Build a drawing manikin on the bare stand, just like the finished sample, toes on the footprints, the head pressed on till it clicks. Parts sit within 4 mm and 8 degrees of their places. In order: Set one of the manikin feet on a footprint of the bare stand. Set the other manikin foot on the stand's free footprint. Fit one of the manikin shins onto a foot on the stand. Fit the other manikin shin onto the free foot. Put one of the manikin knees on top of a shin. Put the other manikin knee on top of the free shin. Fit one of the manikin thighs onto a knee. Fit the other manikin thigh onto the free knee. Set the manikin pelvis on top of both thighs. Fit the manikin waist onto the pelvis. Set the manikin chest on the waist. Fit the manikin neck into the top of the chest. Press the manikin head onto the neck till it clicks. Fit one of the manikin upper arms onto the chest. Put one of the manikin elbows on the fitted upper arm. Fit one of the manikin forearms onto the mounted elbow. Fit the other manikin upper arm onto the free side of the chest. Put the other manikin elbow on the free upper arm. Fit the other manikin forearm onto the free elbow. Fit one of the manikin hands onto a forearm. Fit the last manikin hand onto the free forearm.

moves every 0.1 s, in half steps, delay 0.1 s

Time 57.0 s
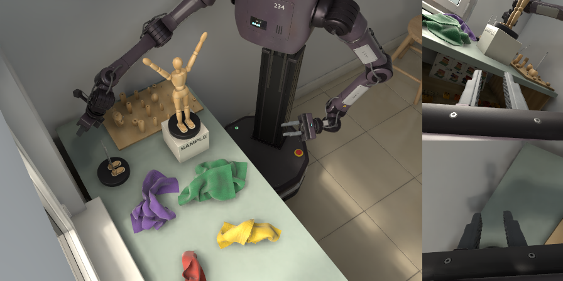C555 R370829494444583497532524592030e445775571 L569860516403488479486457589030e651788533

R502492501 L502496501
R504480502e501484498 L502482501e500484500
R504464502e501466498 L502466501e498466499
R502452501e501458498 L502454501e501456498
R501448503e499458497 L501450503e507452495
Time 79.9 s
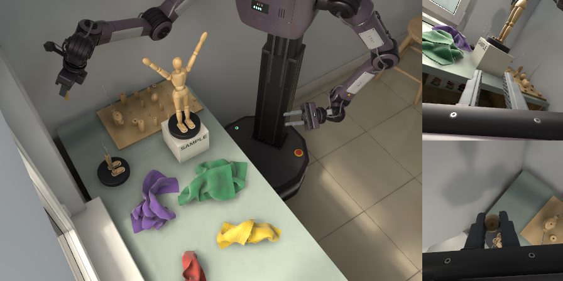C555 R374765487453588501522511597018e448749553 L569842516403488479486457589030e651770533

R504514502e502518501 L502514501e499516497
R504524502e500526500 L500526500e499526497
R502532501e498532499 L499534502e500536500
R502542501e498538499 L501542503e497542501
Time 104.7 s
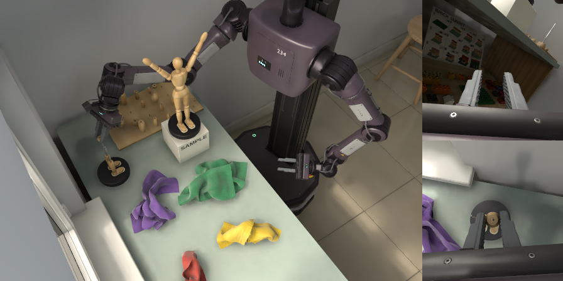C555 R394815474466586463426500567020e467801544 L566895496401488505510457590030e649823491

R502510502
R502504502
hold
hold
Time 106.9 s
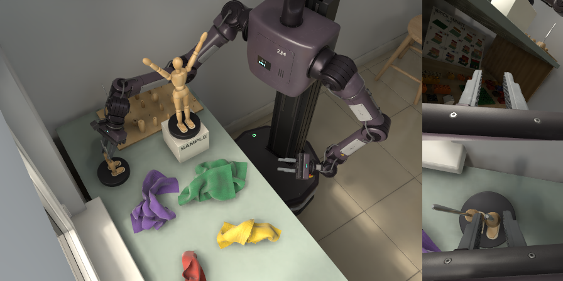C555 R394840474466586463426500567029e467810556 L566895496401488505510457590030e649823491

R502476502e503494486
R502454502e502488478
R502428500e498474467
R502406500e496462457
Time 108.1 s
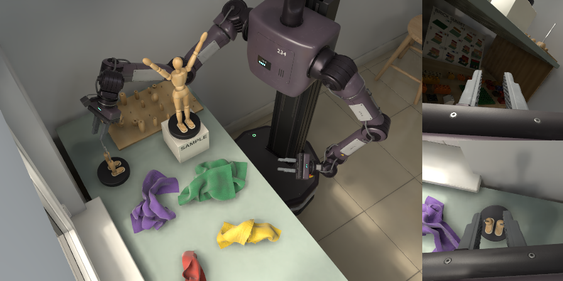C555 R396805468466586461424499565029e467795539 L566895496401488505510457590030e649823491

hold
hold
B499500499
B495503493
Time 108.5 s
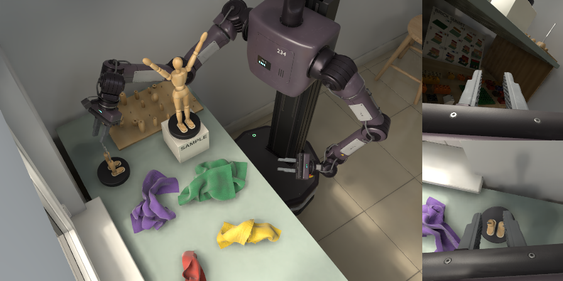C555 R396805468466585461425499566029e467795539 L566895496401488505510457590030e649823491

B486509482
B476517470
B467523459
B459528449
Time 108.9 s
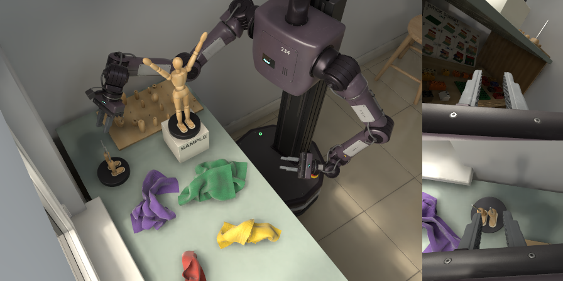C555 R400805486462585464431500572029e478795551 L572895499402489514517457589030e655823487

B454532441
B451535436
B449536434
B449536434
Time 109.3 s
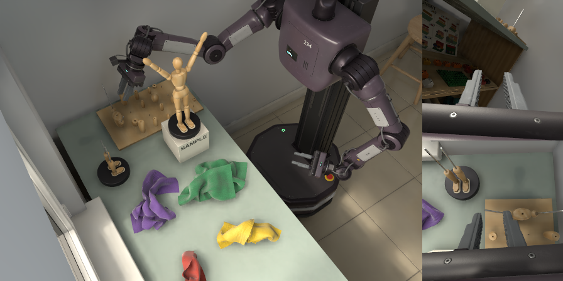C555 R414805521457585471443500582029e497795568 L585895505405488530532457585030e663823481

B452535436
B456532442
B461527450
B468522459
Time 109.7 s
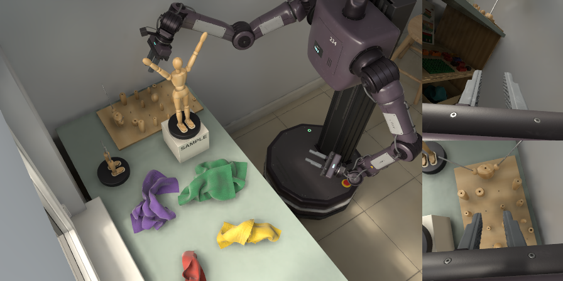C555 R436804556452585479460500592029e526795588 L601895508413488547547457577030e673823469

B477516469
B486509482
hold
hold
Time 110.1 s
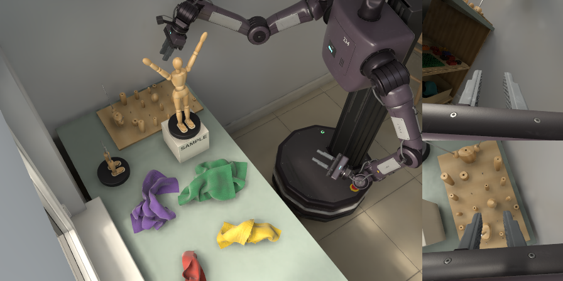C555 R447804569450585483467499595029e543795596 L607895508417488554553457573030e677823462

hold
hold
hold
hold
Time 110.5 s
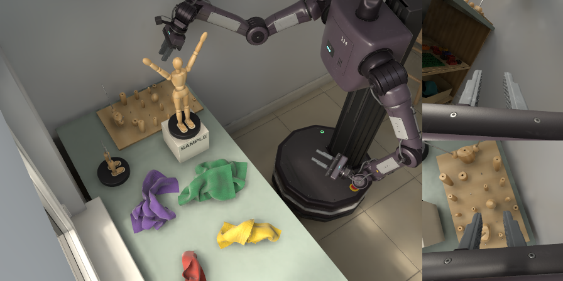C555 R446805569451585483467500595029e543795595 L607895508417488554553457573030e676823462

hold
hold
hold
hold
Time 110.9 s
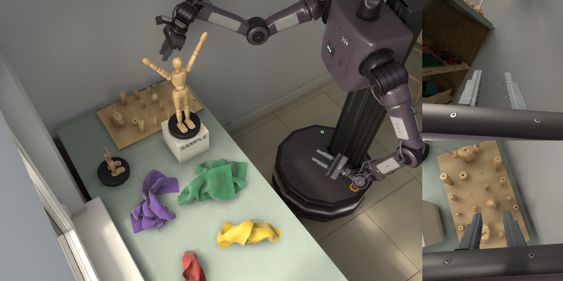C555 R446805569451585483467500595029e543795595 L607895508417488554553457573030e677823463

R510516486502498499504
R515536469
R521552452503494497500
R526560440503490497500
R527562433501490497500
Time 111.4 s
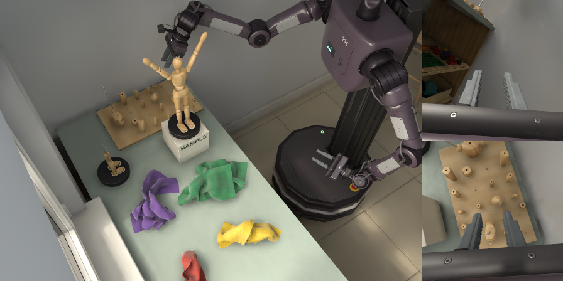C555 R448812563452586484465498594029e545799595 L607895508417488554553457573030e677823463

R527562433499490498500
R529568439498490501500
R529574450498492501500
R525578464497494499500
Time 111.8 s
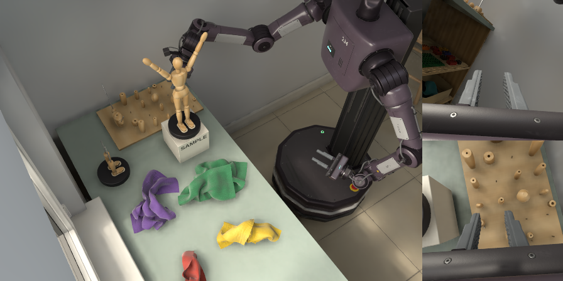C555 R454827547455587481458498591033e549805595 L607895508417488554553457573030e677823463

R520578474496496499500e521532516
R512564487e518526515
R508542497
R504520501
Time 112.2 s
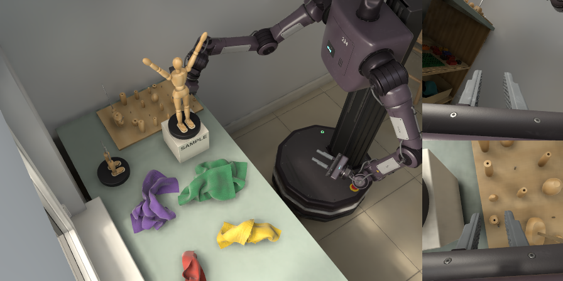C555 R458843541456587478455500589033e553812598 L607895508417488554553457573030e677823462

R503504501
hold
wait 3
R501498502
hold
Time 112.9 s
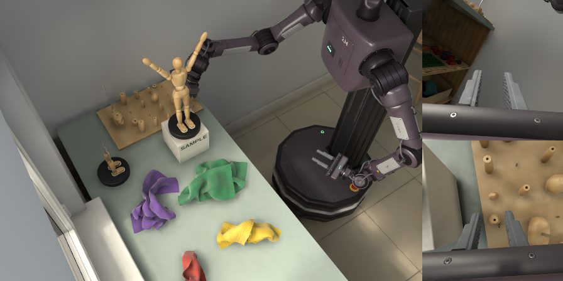C555 R458846541456587477455500589033e553813599 L607895508417488554553457573030e677823463

R501498502
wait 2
R501514502
R501532502
R501548502
R501556502
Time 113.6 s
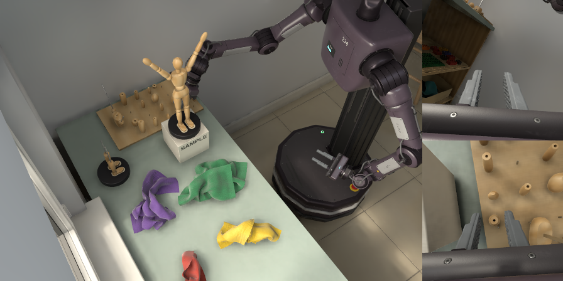C555 R458850541456587478455500589033e554813600 L607895508417488554553457573030e677823463

R503550501
R503534501
R503526503
R501522504
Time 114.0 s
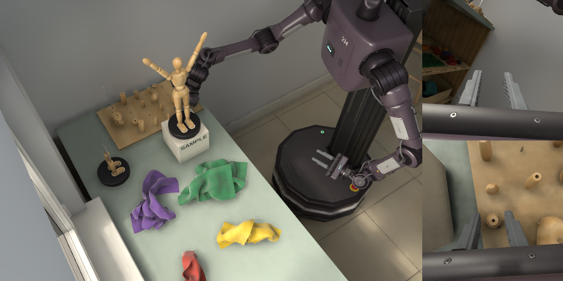C555 R458861541456587478455500589033e555815602 L607895508417488554553457573030e677823462

R501512502
hold
hold
R503498501500498500480
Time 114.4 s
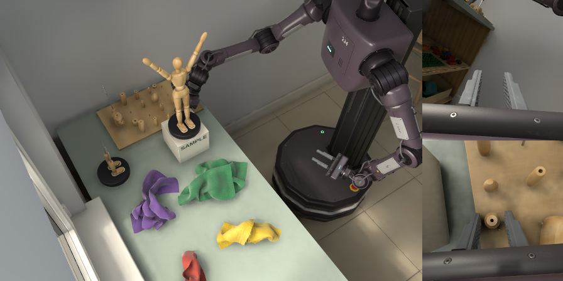C555 R458864541455587478455500589033e555815602 L607895508417488554553457573030e677823462

R503498501
hold
hold
hold
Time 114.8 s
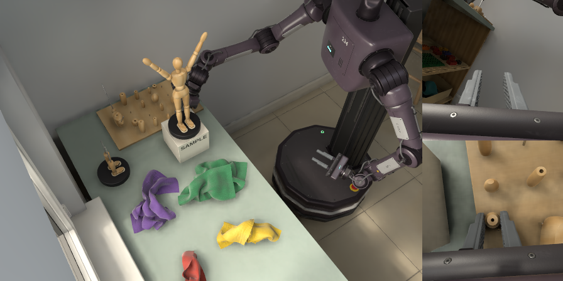C555 R458864541456587477454500589021e555815602 L607895508417488554553457573030e677823462

hold
hold
R503498501500500500490
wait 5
R501478502
R501454502e499498492
R500428500
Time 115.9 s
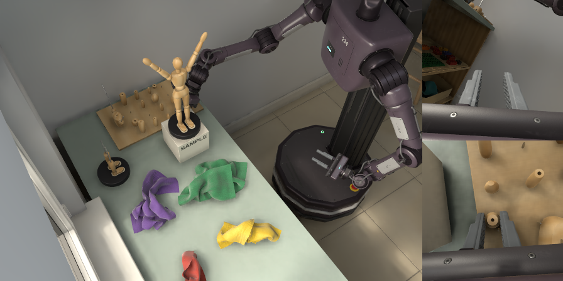C555 R458859541456587477454500589020e555815602 L607895508417488554553457573030e677823463

R503412497501500502500
R505402490498500511500
R510406481492498520500
R516410479488496526500e515518514
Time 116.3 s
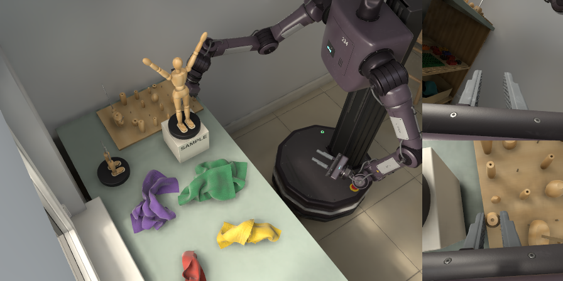C555 R459841539450583476454499589020e554813600 L607895508417488554553457573030e677823462

R518414479487494530500e519522523
R522418479485494531500
R528424482483494529500
R535426484480494528500
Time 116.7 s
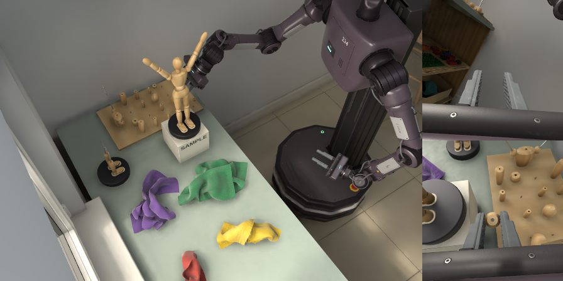C555 R464820534433565464451498587020e559819608 L607895508417488554553457573030e677823462

R541426483478494529500
R549426483478494529500e525516546
R555426481478494527500e525514542
R561428481477494525500e524508543
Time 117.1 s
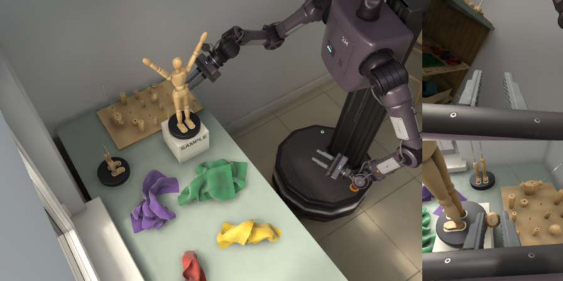C555 R474804530423543452447501585020e564822618 L607895508417488554553457573030e677823462

R567428481477494525500e522506543
R573430479476494521500e521504535
R577434477476494517500e516502526
R581436476479494514500e510502516
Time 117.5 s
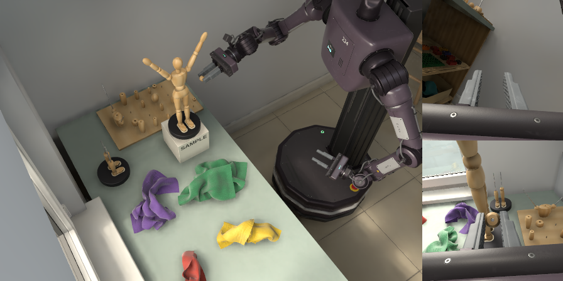C555 R490789525421521443443507582020e568823626 L607895508417488554553457573030e677823463

R584440473480496509500e503502501
R581442471482498502500e495500485
R573442468482500496500
R547446466485504488500
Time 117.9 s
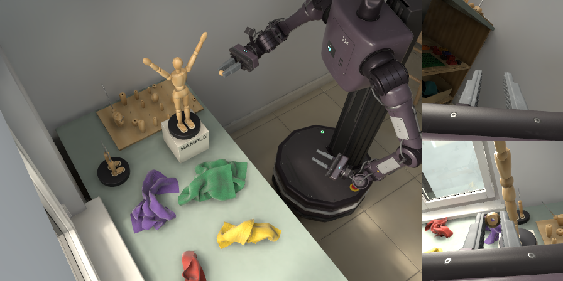C555 R506777519421511439441516579020e568824625 L607895508417488554553457573030e676823462

R518454466490508482500
R488466472494512483500
R469476483500514487500
R477484495502510493500
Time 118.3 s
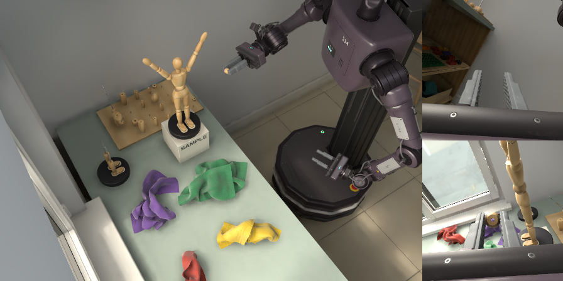C555 R506768512418517445451528582020e557817610 L607895508417488554553457573030e676823463

hold
R501498504
hold
hold
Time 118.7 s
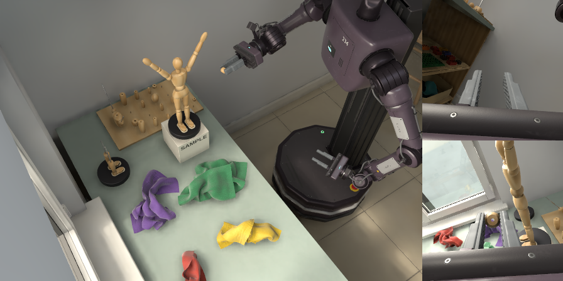C555 R505767512417518447452528583020e556816609 L607895508417488554553457573030e676823463

hold
R501500504
R501500504
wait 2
B502502502
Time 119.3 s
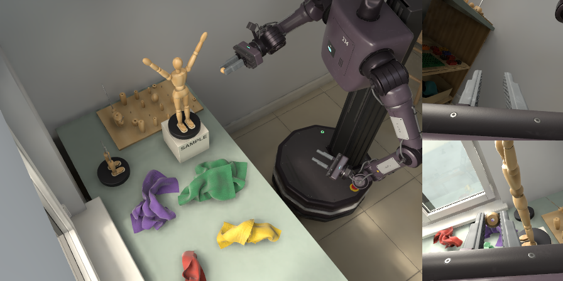C555 R505768512417518447452528583020e556816609 L607895508417488554553457573030e676823463

B508507510
B516514520
B524521530
B532528539
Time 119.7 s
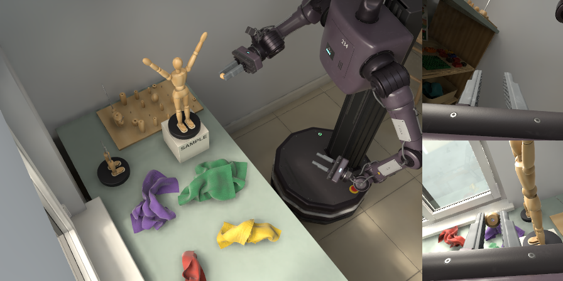C555 R504767501420518443449528581020e553817602 L606895502414488550550458575030e677823460

B538535547
B542539553
B544542557
B546544559
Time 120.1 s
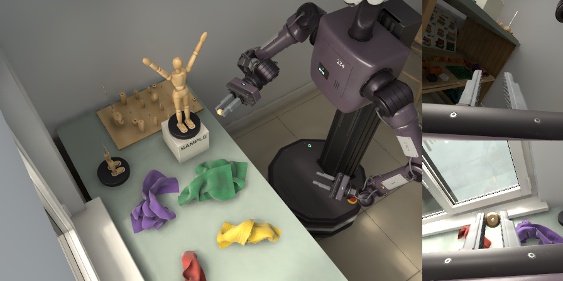C555 R503768453431518430436528571020e532816559 L603895471407488535536457583030e681823442

B546544560
B545542558
B542540554
B539536550
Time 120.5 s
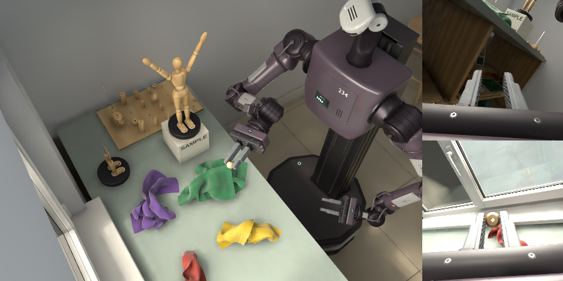C555 R511768404444518419424528559020e521816514 L606895441402488518521457588030e688823426

B534531543
R501498506 B527525534
B520518525
B512510515
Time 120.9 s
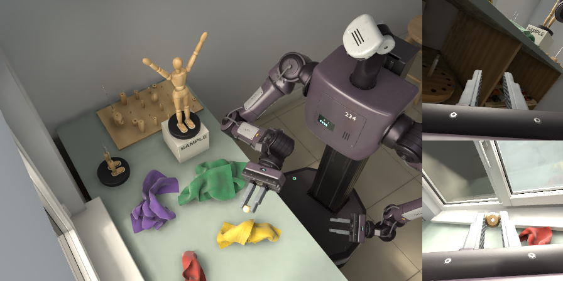C555 R521768375454518413418528550020e518816486 L611895422401488507511457590030e694823417

hold
hold
hold
hold
